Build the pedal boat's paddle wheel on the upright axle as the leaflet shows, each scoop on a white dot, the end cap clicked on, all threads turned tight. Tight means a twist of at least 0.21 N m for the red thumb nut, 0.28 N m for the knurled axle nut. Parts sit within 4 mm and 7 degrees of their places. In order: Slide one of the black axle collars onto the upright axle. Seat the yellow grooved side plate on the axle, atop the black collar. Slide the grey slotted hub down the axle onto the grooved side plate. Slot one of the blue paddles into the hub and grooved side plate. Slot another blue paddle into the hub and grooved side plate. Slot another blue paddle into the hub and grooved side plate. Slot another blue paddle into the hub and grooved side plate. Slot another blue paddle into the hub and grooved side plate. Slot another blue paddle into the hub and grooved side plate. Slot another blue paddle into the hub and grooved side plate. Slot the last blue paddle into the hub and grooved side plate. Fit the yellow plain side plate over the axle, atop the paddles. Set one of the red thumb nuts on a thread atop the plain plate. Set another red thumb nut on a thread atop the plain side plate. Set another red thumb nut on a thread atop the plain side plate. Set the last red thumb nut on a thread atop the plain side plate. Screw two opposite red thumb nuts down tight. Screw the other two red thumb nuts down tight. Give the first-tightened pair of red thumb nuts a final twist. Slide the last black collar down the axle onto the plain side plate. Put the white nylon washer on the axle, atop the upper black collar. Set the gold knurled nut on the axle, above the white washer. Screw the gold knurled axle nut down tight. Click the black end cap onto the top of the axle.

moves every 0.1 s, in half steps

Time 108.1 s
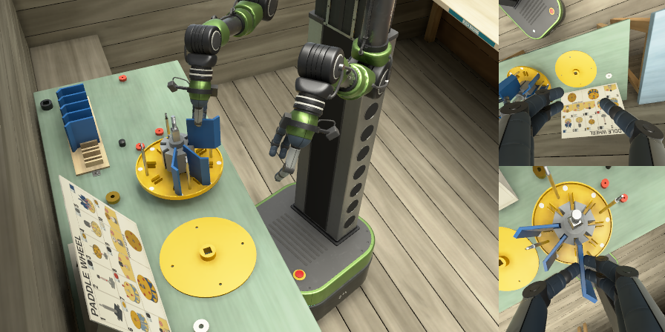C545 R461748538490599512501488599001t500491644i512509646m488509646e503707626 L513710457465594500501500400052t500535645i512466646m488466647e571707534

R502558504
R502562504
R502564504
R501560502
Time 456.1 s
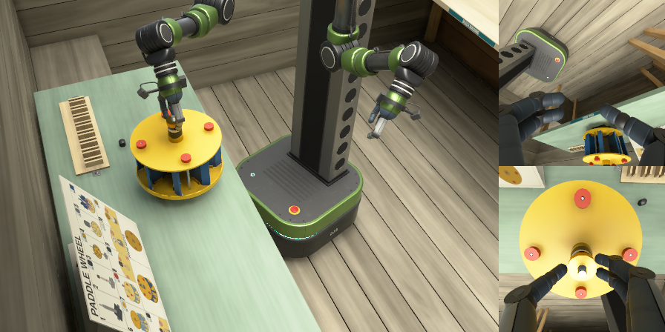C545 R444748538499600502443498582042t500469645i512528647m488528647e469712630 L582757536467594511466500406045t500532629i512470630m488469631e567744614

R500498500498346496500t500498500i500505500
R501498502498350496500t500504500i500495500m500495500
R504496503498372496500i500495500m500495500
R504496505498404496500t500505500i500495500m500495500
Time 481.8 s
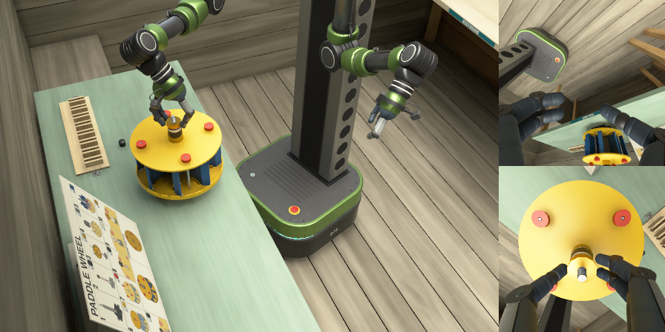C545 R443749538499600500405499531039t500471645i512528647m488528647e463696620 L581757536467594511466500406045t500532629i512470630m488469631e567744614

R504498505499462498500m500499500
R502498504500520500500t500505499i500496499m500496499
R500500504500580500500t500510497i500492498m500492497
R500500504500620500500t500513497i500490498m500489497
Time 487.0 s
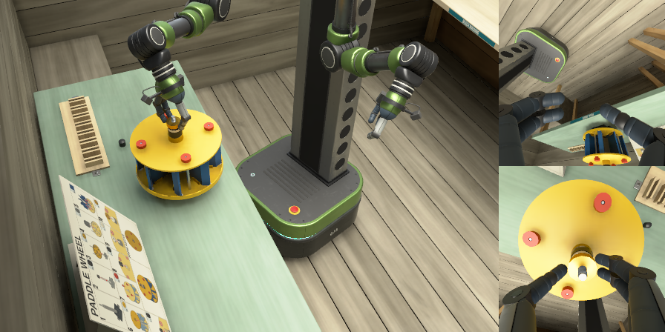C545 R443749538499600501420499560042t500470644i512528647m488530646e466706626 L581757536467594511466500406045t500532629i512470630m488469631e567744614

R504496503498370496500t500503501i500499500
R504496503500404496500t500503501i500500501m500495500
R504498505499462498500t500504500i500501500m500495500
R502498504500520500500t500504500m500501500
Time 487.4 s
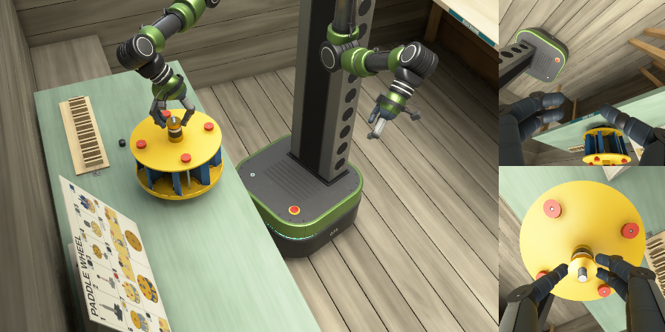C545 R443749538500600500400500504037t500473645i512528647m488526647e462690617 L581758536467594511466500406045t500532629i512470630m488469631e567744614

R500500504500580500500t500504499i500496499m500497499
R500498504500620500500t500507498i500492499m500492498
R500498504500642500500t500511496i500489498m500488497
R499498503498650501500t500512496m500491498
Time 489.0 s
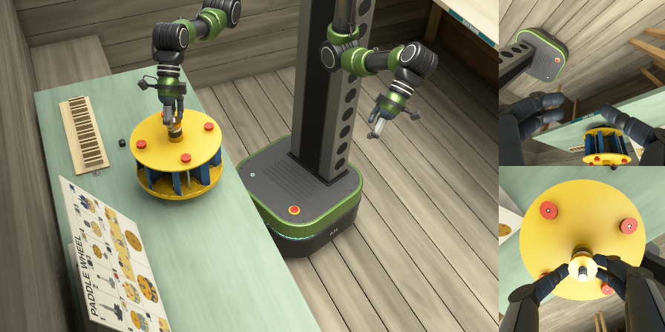C545 R443749538500600500512500599032t500475645i512524646m488525647e474717633 L581757536467594511466500406045t500532629i512470630m488469631e567744613

R502496504500430500500t500498500i500502500m500502500
R502496504500394500500t500497500i500503500m500503500
R502496504499368498500t500497500i500504500m500504500
R499496503499354498500t500496500i500505500m500505500
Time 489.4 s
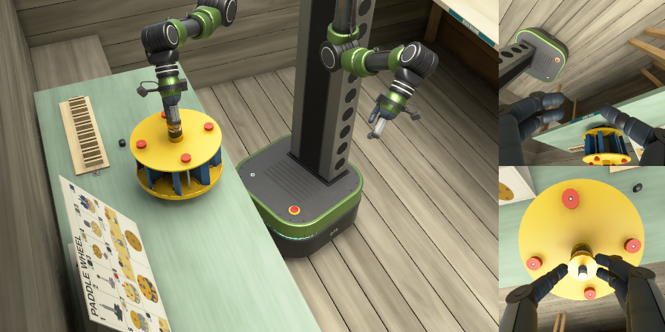C545 R444749538499600501462499592039t500471645i512527647m488528647e470714631 L582758536467594511466500406045t500532629i512470630m488469631e567744614

R499496503498348496500t500496500
R499498503498346496500
R502498504498360496500t500505500i500495500m500494499
R504496503498384496500t500505500i500495500m500494499
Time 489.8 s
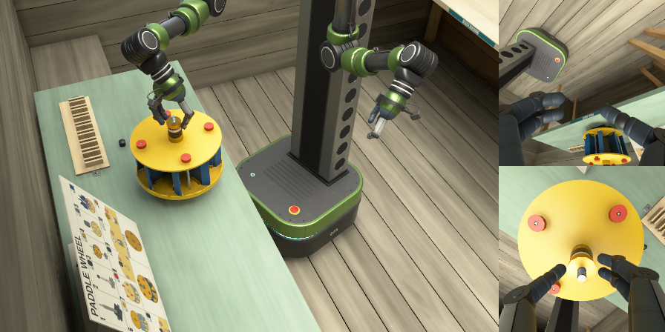C545 R443749538499600500405499532044t500469645i512530647m488531647e463699622 L581757536467594511466500406045t500532629i512470630m488469631e567744614

Rt500505500i500495500
R504496505499490498500t500505500i500495500m500495500
R503500505500552500500m500499500
R500500504501602502500t500504499i500497499m500497499
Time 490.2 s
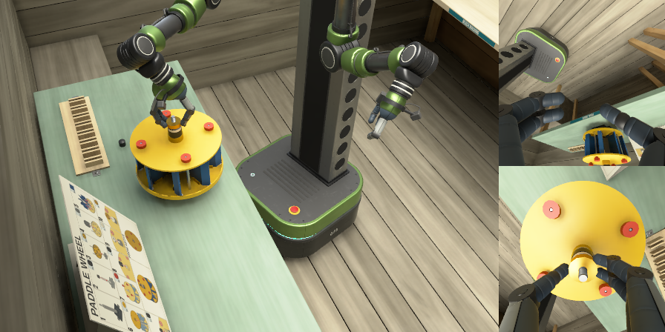C545 R443749538500600500401500513034t500474646i512524647m488527647e462693619 L581758536467594511466500406045t500532629i512470630m488469631e567744614

R500500504500632500500t500508497i500495498m500492498
R500498504500648500500t500512496i500491497m500489497
R499498503497654499500m500492498
R501498502497656499500t500513496m500492498
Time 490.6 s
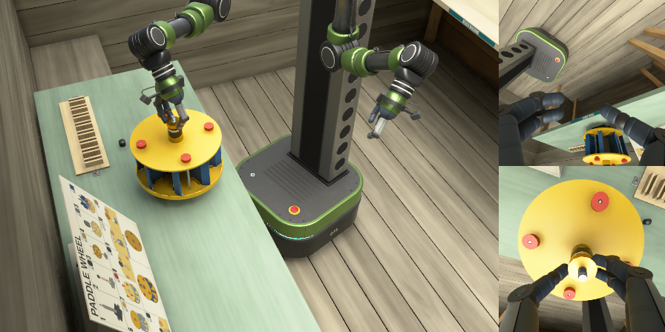C545 R443749538499600502438498579032t500475645i512522646m488525646e467710628 L582757536467594511466500406045t500532629i512470630m488469631e567744614

R504498503497642499500m500491498
R504498505496620500500m500490498
R498496501496586502500i500490498m500493499
hold
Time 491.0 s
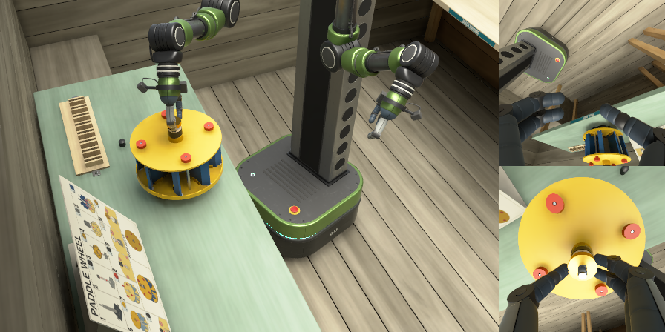C545 R444749538501600500504500600032t500475645i512524646m488524646e474717633 L582758536467594511466500406045t500532629i512470630m488469631e567744614

hold
R501498502499508503500i500491498m500491498
hold
hold
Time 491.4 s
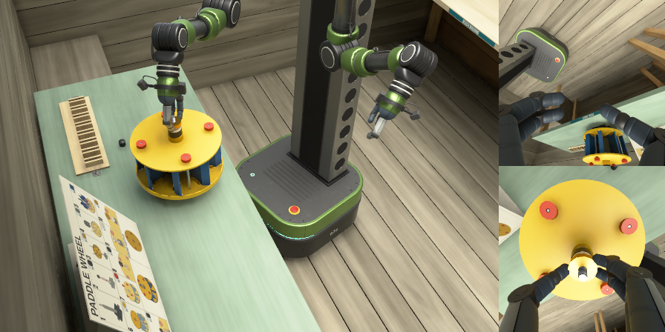C545 R443749538500600500513500599032t500475645i512524646m488525647e474717633 L581757536467594511466500406045t500532629i512470630m488469631e567744614

hold
R501498502500478500500t500509498i500493498m500492498
R502496504499450498500t500503499i500498499m500497499
R502496504499410498500t500499500i500501500m500501500
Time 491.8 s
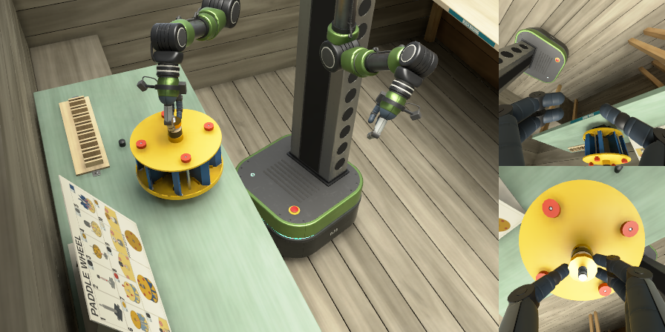C545 R443749538500600501503499600033t500475645i512524647m488525647e474717633 L581757536467594511466500406045t500532629i512470630m488469631e567744614

R504496503499378498500t500498500i500502500m500503500
R502496504500358500500t500497500i500503500m500504500
R501496502497350499500t500497500i500504500m500505500
R499496503496348497500t500496500i500506500m500504500
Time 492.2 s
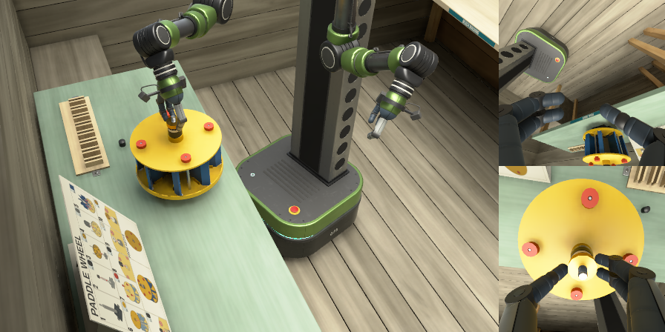C545 R444749538499600501435498576040t500471645i512528647m488529647e467709628 L582757536467594511466500406045t500532629i512470630m488469631e567744614

R501496502498350496500t500503501i500496500m500495500
R502496504498370496500i500495500m500495500
R504496503498402496500i500495500m500495500
R504496505499462498500t500502500i500499500m500499500
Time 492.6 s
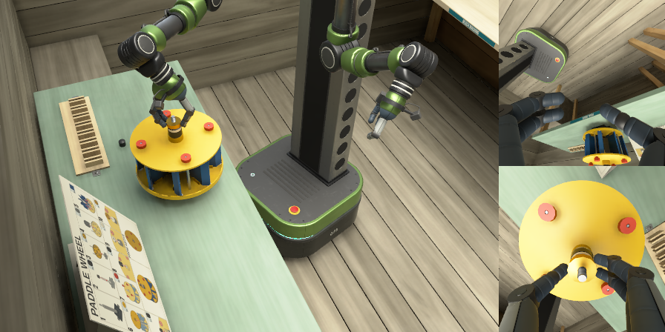C545 R443749538500600500400500509036t500473646i512525647m488526647e462692618 L581758536467594511466500406045t500532629i512470630m488469631e567744614

R502498504500520500500t500505498i500497499m500496499
R500500504500580500500t500510497i500494498m500492498
R500500504500620500500t500512496i500491497m500489497
R500498504500642500500i500492498
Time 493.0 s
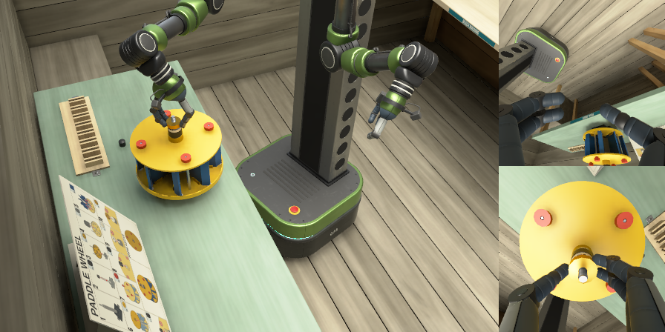C545 R443749538500600500404500528033t500475645i512524646m488526647e464700622 L581758536467594511466500406045t500532629i512470630m488469631e567744614

R500498504500652500500
R498498501497656499500m500493498
R501498502497652499500t500512496
R504498503496632500500
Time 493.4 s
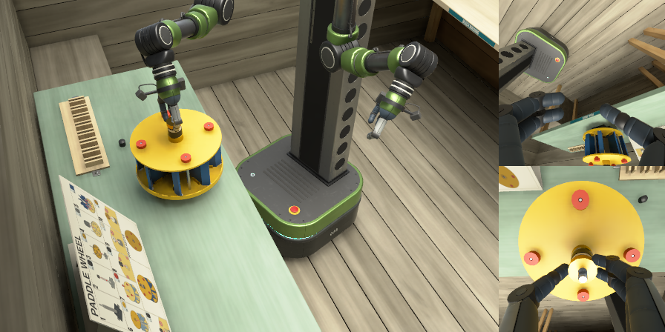C545 R443749538501600502466499594032t500475645i512524646m488525646e470714631 L581758536468594511466500406045t500532629i512470630m488469631e567744614

R502496504496604502500
R497496504496566502500
R501498502498534501500
hold
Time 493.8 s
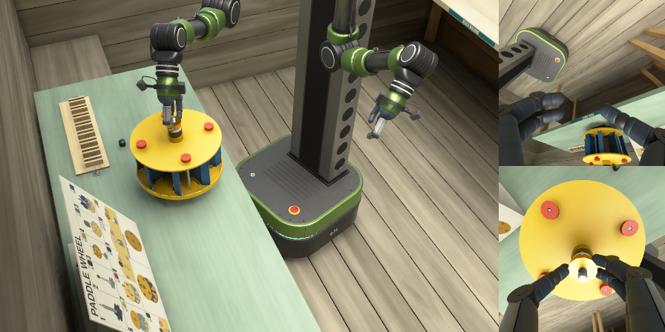C545 R443749538501600500512500599031t500475644i512522646m488526646e474717633 L581757536468594511466500406045t500532629i512470630m488469631e567744614

Rt500511497i500494498m500490498
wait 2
Rt500505499i500497499m500495499
Rt500499500i500499500m500499500
Rt500498500i500501500m500501500
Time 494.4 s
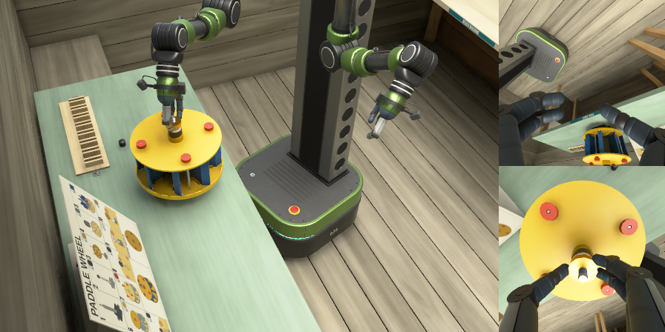C545 R443749538500600500513500599034t500474645i512523646m488527646e474717633 L581757536467594511466500406045t500532629i512470630m488469631e567744613

Rt500497500i500503500m500503500
Rt500497500i500504500m500504500
Rt500495500i500507500m500505500
Ri500507500
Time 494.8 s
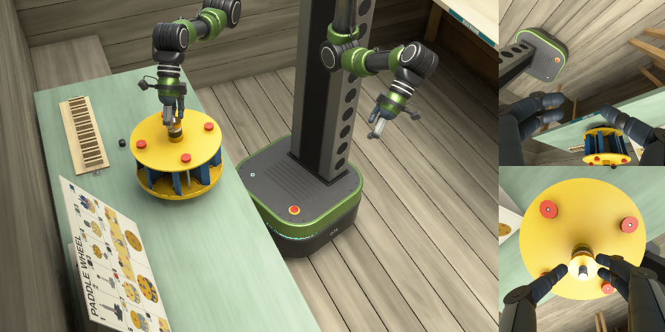C545 R444749538500600500513500599043t500470645i512529646m488531647e475717633 L582758536467594511466500406045t500532629i512470630m488469631e567744613

Rt500496501i500506500
Ri500502500
hold
R500496504500474500500
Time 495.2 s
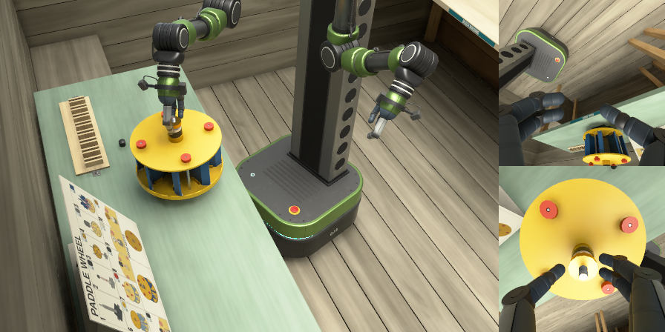C545 R443749538500600500513500599049t500467645i512533646m488532646e475717633 L581757536467594511466500406045t500532629i512470630m488469631e567744614

R500494504500428500500
R500494504500386500500
R501494502500362500500
R501498502499352498500
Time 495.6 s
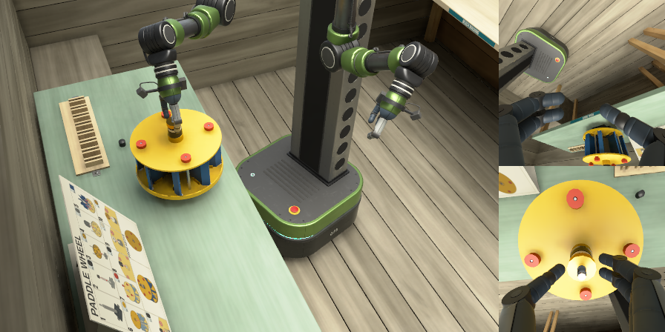C545 R443749538499600501454498589049t500467646i512533646m488532646e470714631 L581757536467594511466500406045t500532629i512470630m488469631e567744614

R501496502498350496500
R501498502498350496500
R504496503498356496500
R504496505498376496500t500507500i500494500m500493500
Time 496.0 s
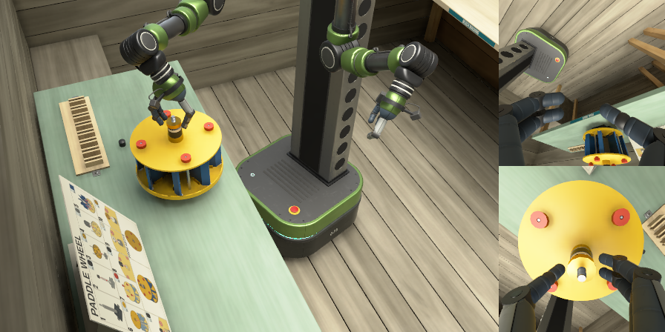C545 R443749538499600500403499524048t500467646i512533646m488532646e463699622 L581757536467594511466500406045t500532629i512470630m488469631e567744614

R504496505498418496500t500512500i500488500m500488500
Rt500512500i500488500m500488500
Rt500502500i500499500m500499500
Rt500508497i500497499m500494498
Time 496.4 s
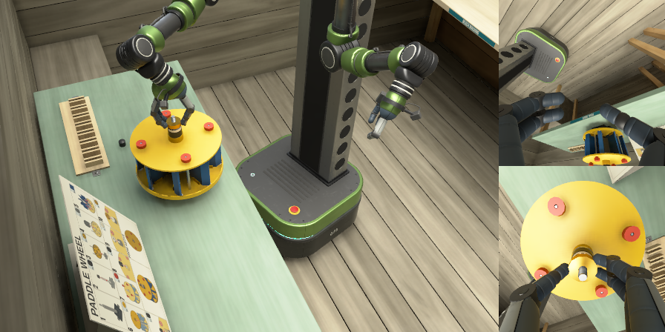C545 R444749538501600500400501498033t500474646i512524647m488525647e462688617 L581758536467594511466500406045t500532629i512470630m488469631e567744614

Rt500517493i500490496m500487495
Rt500518493i500488496m500486495
Rm500486496
R500496504500510500500t500516494
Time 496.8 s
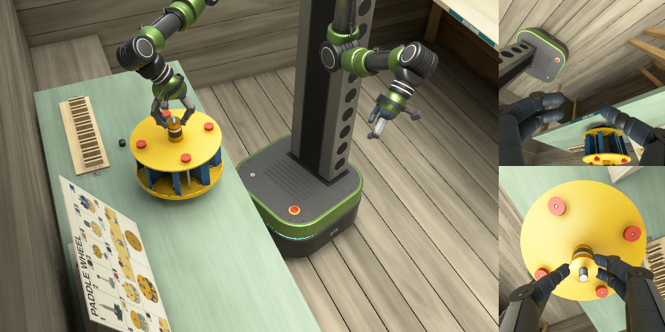C545 R444749538501600500400501498031t500476645i512524646m488525646e462688617 L582758536467594511466500406045t500532629i512470630m488469631e567744614

R500498504500534500500t500513495i500491497m500487496
R500498504500560500500
R500498504500578500500t500516494i500490497m500485495
R501498506500574500500t500518493i500489497m500483495
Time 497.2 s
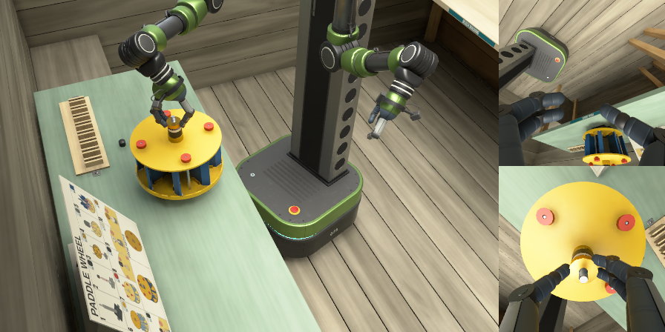C545 R443749537500600500403500524031t500476644i512522645m488527646e463696620 L581758536467594511466500406045t500532629i512470630m488469631e567744614

R502498508500552500500t500520492i500489496m500479493
hold
hold
Ri500489497
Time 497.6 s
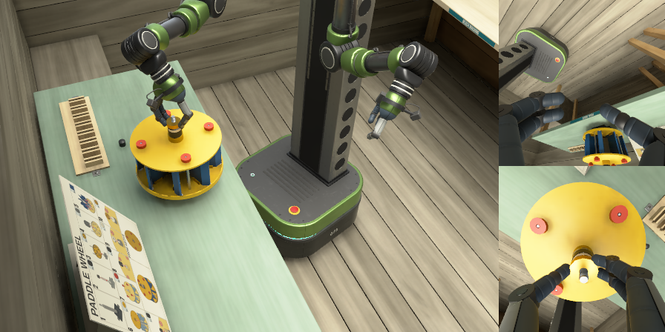C545 R443749537500600500410500543031t500476644i512522645m488527646e464702624 L581758536467594511466500406045t500532629i512470630m488469631e567744614

hold
R502498508502508499500
R502498508502528499500
R502498508502554499500
R502498508500576500500
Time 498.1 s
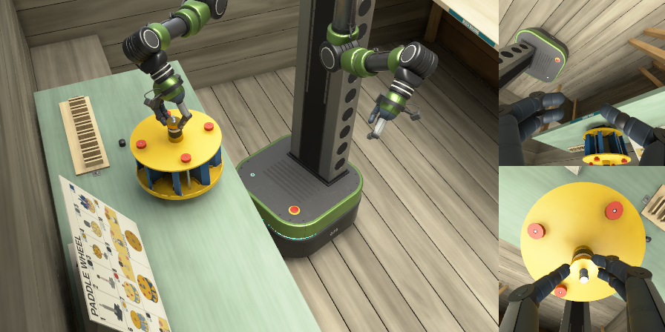C545 R443749537500600500418500557031t500476644i512522645m488527646e465704625 L581758536467594511466500406045t500532629i512470630m488469631e567744614

R502498510500584500500
R505498511499568498500t500521492i500488496m500481494
Rt500521492i500489496m500479494
R513498514
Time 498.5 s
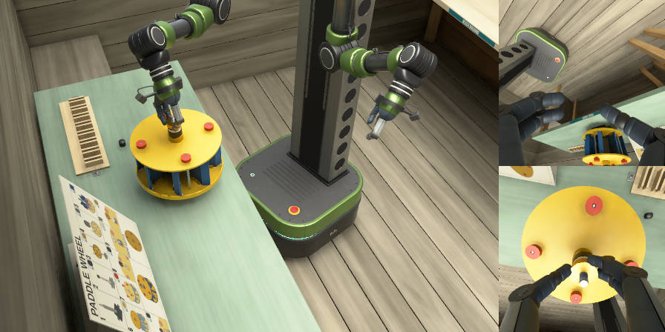C545 R442749536500600499440501580026t500478643i512516645m488527646e467710629 L581758536468594511466500406045t500532629i512470630m488469631e567744614

R515498513502508499500
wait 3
Rt500513496i500495498m500487497
Rt500502500i500499500m500498500
Rt500499500i500501500m500501500
Rt500498500i500503500m500502500
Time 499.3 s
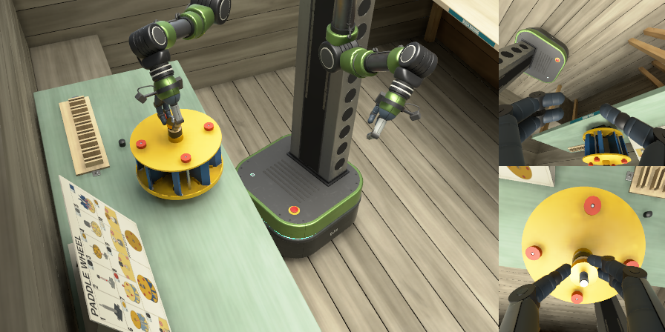C545 R442749536500600499442500581028t500477644i512516645m488528647e468711629 L581758536468594511466500406045t500532629i512470630m488469631e567744614

Rt500497500i500504500m500503500
Rt500495500i500509500m500504500
Rt500494501i500510500m500502500
Rt500494501i500509500m500499500
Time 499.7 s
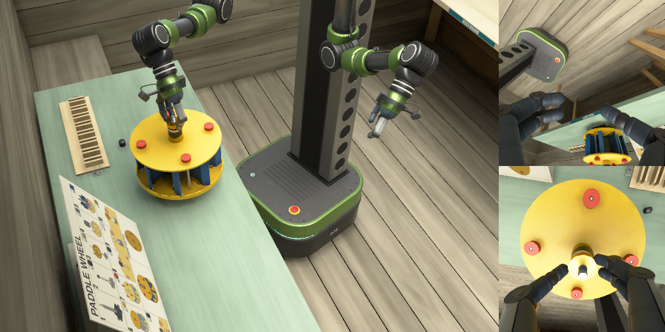C545 R444749538500600500442500582041t500471644i512527646m488532647e468711630 L582757537467594511466499406045t500532629i512470630m488469631e567744614

R498500501t500491501i500513500m500504500
R496496502i500509501m500505500
R497492504i500504500
hold
